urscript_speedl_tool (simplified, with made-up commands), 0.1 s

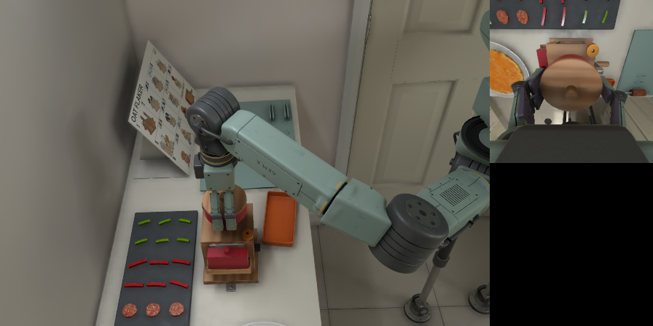R -81 785 627, 0 100 0, 0 0 100, 86. Camera 1728, -4 73 69, 100 5 0

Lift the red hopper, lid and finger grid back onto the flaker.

speedl(in_tool([-0.002, 0.002, 0.012, 0.03, 0.00, 0.00]), a=5)
rq_move(28)
